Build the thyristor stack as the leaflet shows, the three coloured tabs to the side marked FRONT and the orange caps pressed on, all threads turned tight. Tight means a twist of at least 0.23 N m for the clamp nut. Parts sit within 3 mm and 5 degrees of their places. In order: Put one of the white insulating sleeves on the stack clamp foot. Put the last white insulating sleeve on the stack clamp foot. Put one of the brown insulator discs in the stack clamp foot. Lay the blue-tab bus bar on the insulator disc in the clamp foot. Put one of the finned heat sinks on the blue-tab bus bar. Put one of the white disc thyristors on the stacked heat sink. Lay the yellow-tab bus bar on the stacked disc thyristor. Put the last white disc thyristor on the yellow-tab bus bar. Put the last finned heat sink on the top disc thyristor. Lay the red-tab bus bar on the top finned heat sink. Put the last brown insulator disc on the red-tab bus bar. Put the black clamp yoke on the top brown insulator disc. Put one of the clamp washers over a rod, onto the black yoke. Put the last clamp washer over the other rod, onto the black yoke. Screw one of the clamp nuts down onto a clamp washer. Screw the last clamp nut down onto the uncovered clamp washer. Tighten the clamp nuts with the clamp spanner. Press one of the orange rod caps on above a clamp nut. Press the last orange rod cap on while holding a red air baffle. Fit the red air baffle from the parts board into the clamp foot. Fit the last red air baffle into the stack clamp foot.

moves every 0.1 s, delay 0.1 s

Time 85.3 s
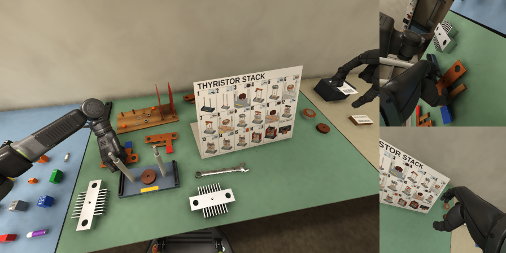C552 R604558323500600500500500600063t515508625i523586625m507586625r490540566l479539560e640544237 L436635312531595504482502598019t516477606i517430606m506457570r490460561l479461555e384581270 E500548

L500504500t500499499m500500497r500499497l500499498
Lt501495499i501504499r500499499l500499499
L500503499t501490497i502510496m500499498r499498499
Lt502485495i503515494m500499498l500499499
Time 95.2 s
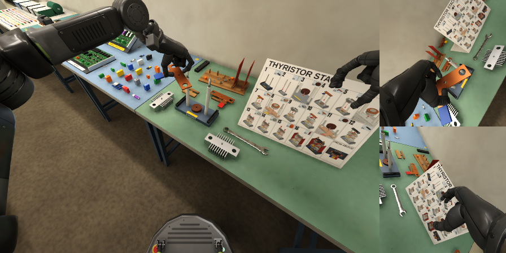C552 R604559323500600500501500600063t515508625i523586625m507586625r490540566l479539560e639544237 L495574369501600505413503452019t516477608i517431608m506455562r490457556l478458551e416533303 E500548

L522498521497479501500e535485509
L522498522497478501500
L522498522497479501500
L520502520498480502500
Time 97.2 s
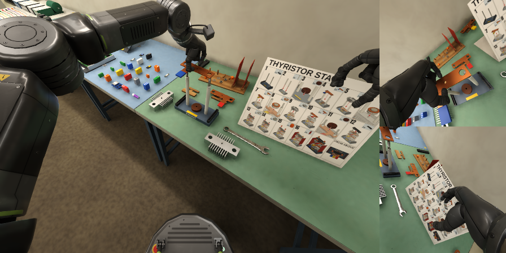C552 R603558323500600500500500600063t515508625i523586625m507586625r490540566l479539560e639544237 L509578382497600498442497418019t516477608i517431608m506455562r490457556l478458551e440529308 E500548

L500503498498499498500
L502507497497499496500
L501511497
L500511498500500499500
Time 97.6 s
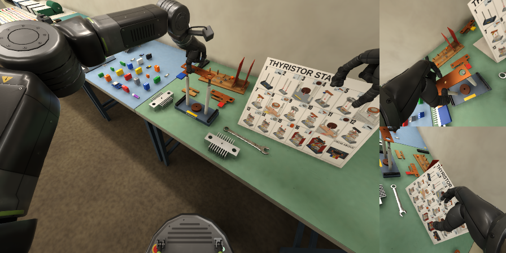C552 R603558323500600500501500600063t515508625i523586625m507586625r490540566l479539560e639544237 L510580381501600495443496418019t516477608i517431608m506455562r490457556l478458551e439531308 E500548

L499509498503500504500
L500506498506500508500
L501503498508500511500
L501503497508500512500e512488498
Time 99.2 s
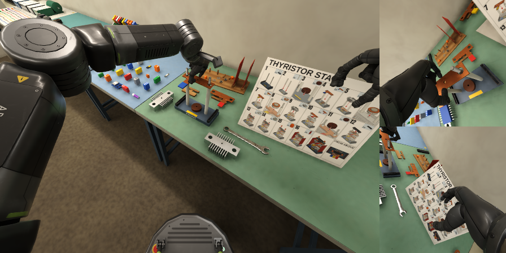C552 R603558323500600500500500600063t515508625i523586625m507586625r490540566l479539560e639544237 L510590382481598509444497418019t516477608i517431608m506455562r490457556l478458551e444530308 E500548

hold
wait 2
L498500498499500499500
L498503497498500498500
L497505497
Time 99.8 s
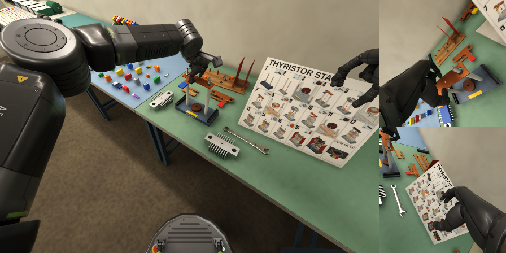C552 R603558323500600500501500600063t515508625i523586625m507586625r490540566l479539560e639544237 L510591382482598508443497418019t516477608i517431608m506455562r490457556l478458551e444530308 E500548

L498506497
L499506498e502501500
L500506498e503501500
Le503500500
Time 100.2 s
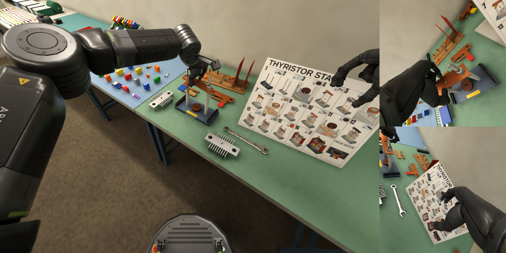C552 R603559323500600500500500600063t515508625i523586625m507586625r490540566l479539560e639544237 L510594381483598507443496418019t516477608i517431608m506455562r490457556l478458551e443532308 E500548

hold
hold
L499498499
hold
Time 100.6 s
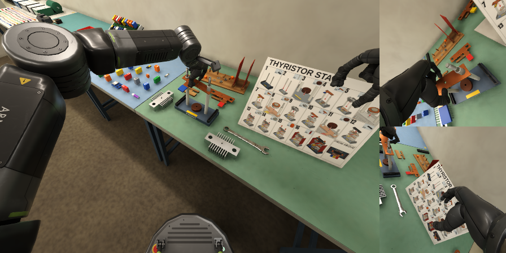C552 R603558323500600500501500600063t515508625i523586625m507586625r490540566l479539560e639544237 L510594381483598507443496418019t516477608i517431608m506455562r490457556l478458551e443531308 E500548

hold
hold
L499507498503500503500
L499516498505500506500
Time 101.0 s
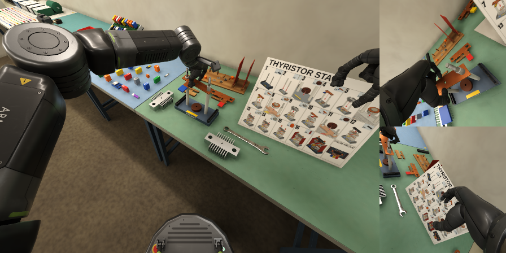C552 R603558323500600500501500600063t515508625i523586625m507586625r490540566l479539560e639544237 L510595381483598507443496418019t516477608i517431608m506455562r490457556l478458551e443531308 E500548

L500525498505500506500
L500529499504500505500
L499533499e509514502
L499535498
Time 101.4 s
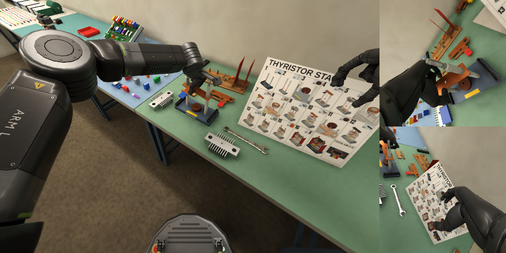C552 R603558323500600500501500600063t515508625i523586625m507586625r490540566l479539560e639544237 L509605381476596513444497417019t516477608i517431608m506455562r490457556l478458551e446534309 E500548

L499536498e504526503
L499537499e503532503
L499533499
L499527499
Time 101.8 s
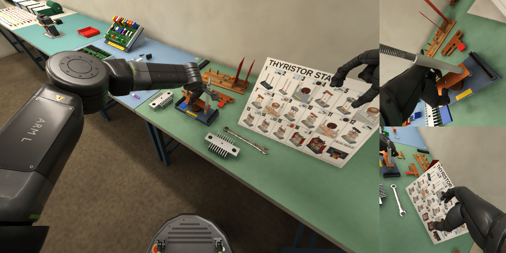C552 R603559323500600500501500600063t515508625i523586625m507586625r490540566l479539560e639544237 L509619381475596513443497418019t516477608i517431608m506455562r490457556l478458551e447543310 E500548

L499518499
L499511499
L499505499
hold
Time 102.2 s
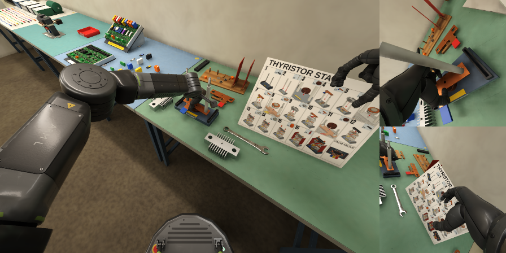C552 R603558323500600500500500600063t515508625i523586625m507586625r490540566l479539560e639544237 L509627381476596514443497418019t516477608i517431608m506455562r490457556l478458551e449549310 E500548

hold
hold
hold
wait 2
Lt501490496i501508497
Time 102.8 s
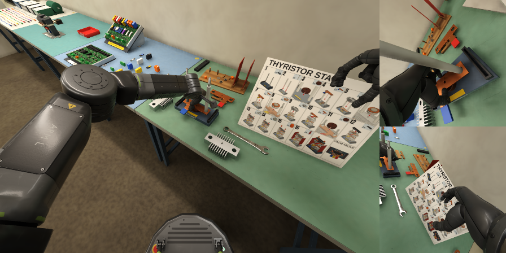C552 R603558323500600500501500600063t515508625i523586625m507586625r490540566l479539560e639544237 L509627381476596514444497417019t516477608i517431608m506455562r490457556l478458551e449550310 E500548

Lt501500500i500501500
Lt500501500i500499500
Lt500502500i500498500
L499499498t499503500i499496500m500500501
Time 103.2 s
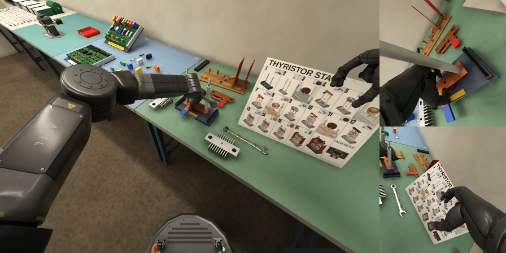C552 R603558323500600500500500600063t515508625i523586625m507586625r490540566l479539560e639544237 L509627381475596514444497417020t517478608i517431608m506455562r490457556l478458551e449550310 E500548

Lt498507500i499492500m500501505r500502504l500500503
Li499493500m500502507r500501504l501502505
Lt499504500m500502508r500503504l501503505
Lt501501500m500500506r500501505l501502504
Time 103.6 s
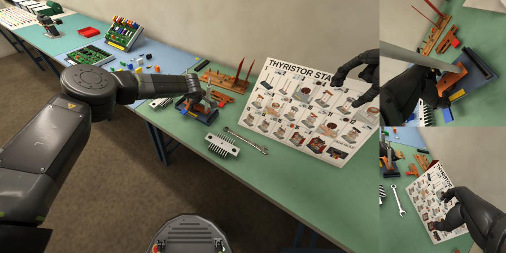C552 R603558323500600500500500600063t515508625i523586625m507586625r490540566l479539560e639544237 L509627381475596514444497417029t515484608i516423608m506457568r490459560l478459554e449550310 E500548

Lt501500499m500499505r500501505l500500503
L499494499r500499503l500500503
L500485499r500500502
L501472498r500500501
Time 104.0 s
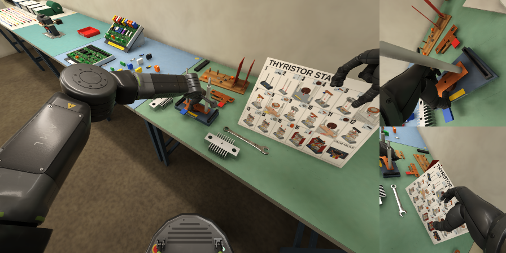C552 R603558323500600500500500600063t515508625i523586625m507586625r490540566l479539560e639544237 L509625381475596514444497417030t516484607i516422608m506456574r490460565l479461559e448549310 E500548

L501460498r500500501e497474499
L501451498r500500501
L500444499
L499441499
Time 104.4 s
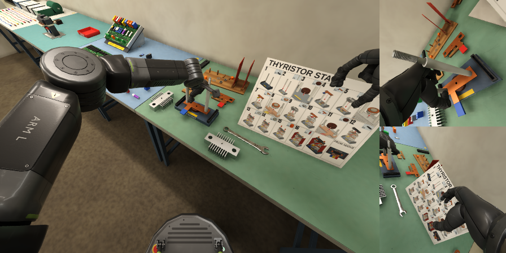C552 R603559323500600500500500600063t515508625i523586625m507586625r490540566l479539560e639544237 L510611381475596514444498417030t516484607i516422608m506456574r490460566l479461559e447541310 E500548

L498440499
L499441499e499470494
L499443499
L499449499
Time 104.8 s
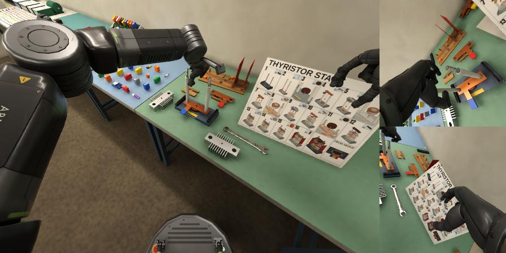C552 R603558323500600500501500600063t515508625i523586625m507586625r490540566l479539560e639544237 L510589381476596514443498418030t516484607i516422608m506456574r490460566l479461559e445530308 E500548

L499460499
L499471499
L499480499
L499488499
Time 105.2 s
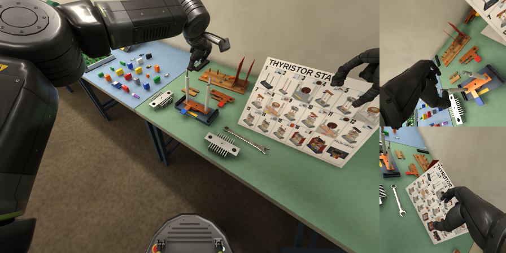C552 R603558323500600500501500600063t515508625i523586625m507586625r490540566l479539560e639544237 L510574381475596514444497418030t516484607i516422608m506456574r490460566l479461559e445523306 E500548

L499494499
hold
hold
hold
R490505499500502499500t500494500i500506500m500506500 L490497494
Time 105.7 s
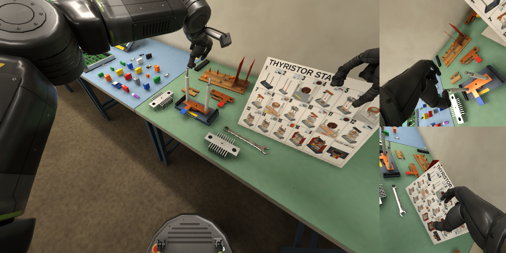C552 R603558323500600500500500600063t515508625i523586625m507586625r490540566l479539560e639544237 L510572381475596514444497417030t516484607i516422608m506456574r490460566l479461559e445522306 E500548

R480513500500505499500t500488500i500512500m500512500 L479496488499500499500e476492496
R467523502499508498500t500484499i500513500m500517500 L465494481499500498500e459488492
R459528503499510498500t500485498i500514499m500515500 L456493477498500496500e448488487
R453534503499511497500 L449492473498500496500
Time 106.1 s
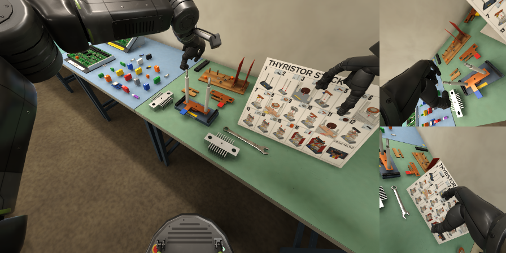C552 R595565324501600500508500600089t515494624i523598625m507600625r490540566l479539560e639544240 L502572376477596513443498418030t516484607i516422608m506456574r490460566l479461559e437520305 E500548

R451535503500511497500 L447492471497500496500
R451536503500512497500 L447491470498500497500
R452536504499512498500 L448492471498500497500e445498472
R452536504499512498500 L447492471498500497500e449500470
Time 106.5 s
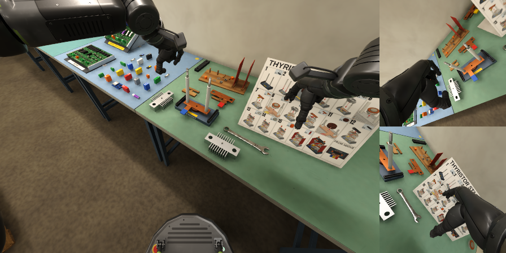C552 R576580325505600498525501597096t515488623i523605624m507606625r490540566l479539560e633544260 L480568365482598511443499418030t516484607i516422608m506456574r490460566l479461559e409518295 E500548

R452536504499512498500 L447492471497500497500e451504468
R451536503499512497500 L447491471497500497500e452508465
R451535503499512497500 L447491471497500496500e455511463
R451536503499512497500e449508554 L447492471497500496500e458512460
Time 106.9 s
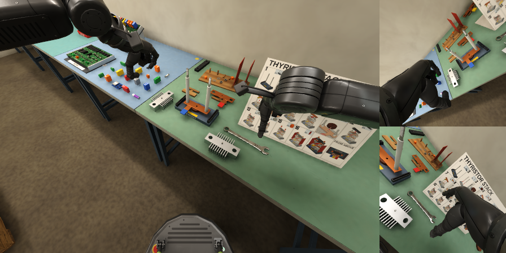C552 R560593327508600496538501593096t515488623i523605624m507606625r490540566l479539560e624547277 L463566355486599508443499418030t516484607i516422608m506456574r490460566l479461559e395519285 E500548

R451536503500512498500e447498548 L447492471498500497500
R453535504500512498500e441489544 L448491471498500497500
R457534503500511498500e442487537 L448492470498500497500
R469531502500508498500e453491526 L449492471497500497500
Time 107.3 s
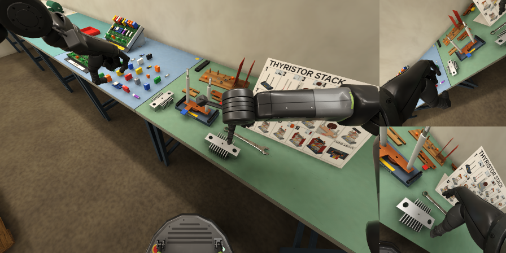C552 R542607328510599494552500586096t515488623i523605624m507606625r490540566l479539560e604547296 L443563344491599506443500418030t516484607i516422608m506456574r490460566l479461559e380524269 E500548

R481527501500505499500e469500515 L449491471497500497500
R492522500500503500500 L449491471497500497500
R499515499 L450491471498500497500
R501508499 L451492472498500497500
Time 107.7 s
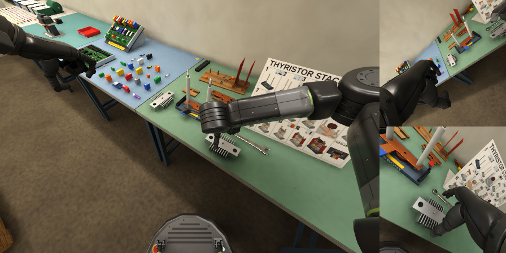C552 R535618329511599493557499582096t515488623i523605624m507606625r490540566l479539560e591548304 L421560332496600503443500418030t516484607i516422608m506456574r490460566l479461559e369535249 E500548

L455492474498500497500
L463494479498500498500
L471494484
L481496489499500499500
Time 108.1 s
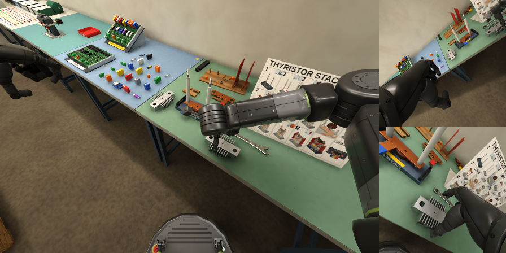C552 R535618329511599493557500582096t515488623i523605624m507606625r490540566l479539560e591548304 L407559325499600501443500418030t516484607i516422608m506456574r490460566l479461559e367540241 E500548

L488497493
L495498496
hold
hold
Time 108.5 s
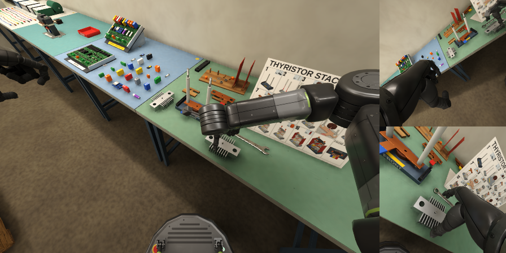C552 R535618329511599493557500582096t515488623i523605624m507606625r490540566l479539560e591548304 L403558322500600500443500418030t516484607i516422608m506456574r490460566l479461559e366542237 E500548

hold
hold
L501499499
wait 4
R503499499 L503499500
hold
hold
R501500500 L502498499
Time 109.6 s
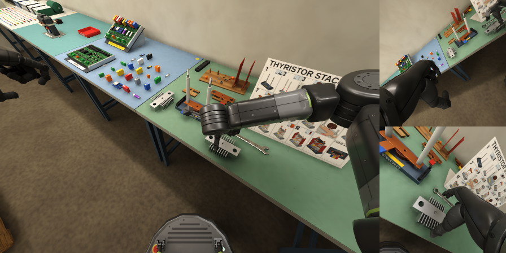C552 R536618329511599493557500582096t515488623i523605624m507606625r490540566l479539560e591548304 L403558322500600500443500418030t516484607i516422608m506456574r490460566l479461559e366542238 E500548

hold
hold
R501510499 L501499499
R501520499
R501527499
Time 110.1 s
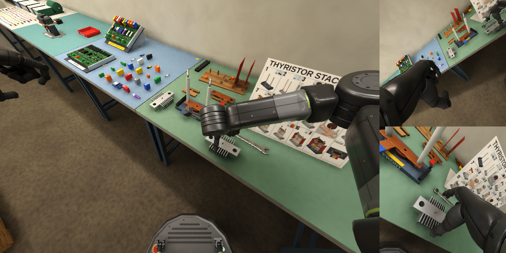C552 R536622329511599493557500582096t515488623i523605624m507606625r490540566l479539560e591550304 L403558322500600500443500418030t516484607i516422608m506456574r490460566l479461559e366542238 E500548

R501524499
R501520499
R501514499
R501507499
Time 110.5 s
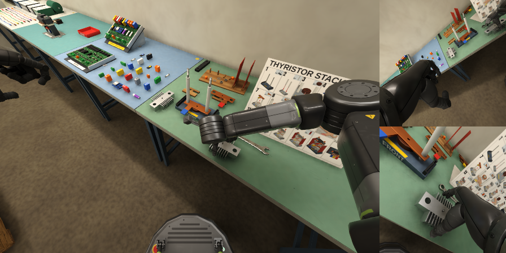C552 R536630329511599493557500582096t515488623i523605624m507606625r490540566l479539560e590555304 L403558322500600500443500418030t516484607i516422608m506456574r490460566l479461559e366542238 E500548

hold
hold
Rt500507501i500497501m500497500
Rt500510501i500495501m500495500
Rt500509501i500497501
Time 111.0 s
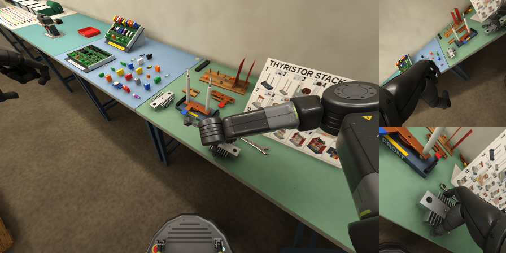C552 R536631329511599493557500582095t515494624i523603625m507603625r490540566l479539560e590555304 L403558322500600500443500418030t516484607i516422608m506456574r490460566l479461559e366542238 E500548

Ri500501500m500495500
Rt500500501m500495500
Ri500501500m500495500
Rt500509501i500497501m500498500
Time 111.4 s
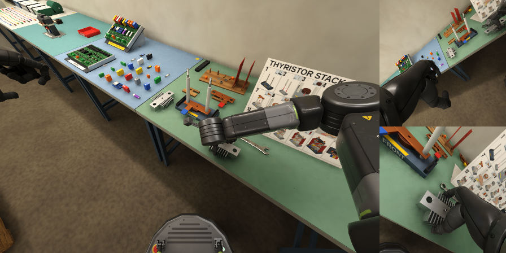C552 R536631329511599493557499582093t515494624i523605625m507599625r490540566l479539560e590555304 L403558322500600500443500418030t516484607i516422608m506456574r490460566l479461559e366542238 E500548

Rt501522501i500492502m500494500r500501498l500500498
Rt501533499i500487503m500488500r500500497
Rt501533499i500485503m500484500l501500497
Rt501530499m499483500r500500497l501501497
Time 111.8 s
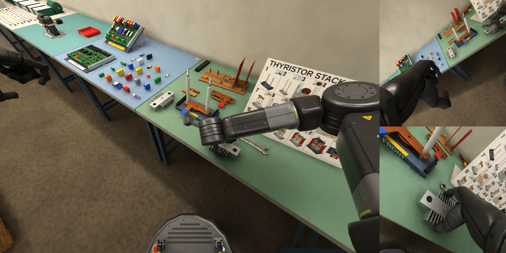C552 R536631329511599493557499582086t515500625i523602625m507600625r490540563l479539557e590555304 L403558322500600500443500418030t516484607i516422608m506456574r490460566l479461559e366542238 E500548

Rm499482500r500500497
R501498500r500500497l500500497
R501493500r500500497l500500498
R501485500
R501476500t500530499i500488503r500501497l500501498
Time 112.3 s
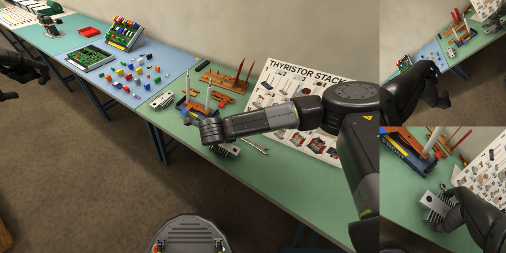C552 R536630329511599493557500582086t516500625i523602625m507600625r490540560l479539554e590554304 L403558322500600500443500418030t516484607i516422608m506456574r490460566l479461559e366542237 E500548

R501471499
R500473499
R500480499r499501499l500501498
R501488500
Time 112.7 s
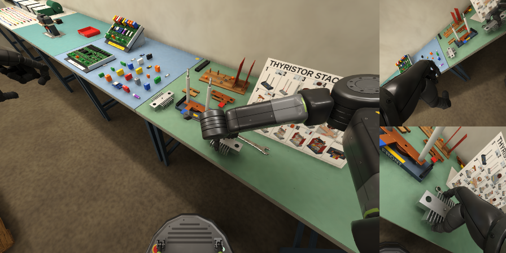C552 R536621329511599493557500582086t516500625i524603625m506600625r491541557l479540552e591549304 L403558322500600500443500418030t516484607i516422608m506456574r490460566l479461559e366542237 E500548

hold
Rt499530499m500483500r500501499l500501499
hold
hold
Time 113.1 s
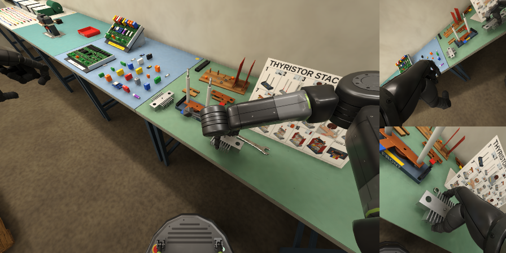C552 R536620329511599493557500582086t516500625i524603625m506600625r490542557l478541551e591549303 L403558322500600500443500418030t516484607i516422608m506456574r490460566l479461559e366542237 E500548

R500497499
hold
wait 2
R501487499
R501475499
